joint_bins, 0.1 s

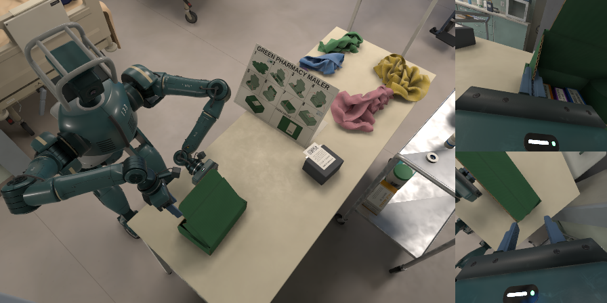R joints 136 29 -114 91 -66 70 -10, 525 -100 271, 42 14 -90, 84 -43 33, 52. L joints 98 29 -123 118 -2 -89 121, 556 114 98, 99 5 -10, 5 -100 2, 2. Torso joints 315. Base. Camera 903 -315 1248, -33 42 -85, 79 62 0

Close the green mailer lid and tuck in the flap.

122 114 132 112 132 136 114 126 128 128 128 128 128 128 128 0 128 128 128 128
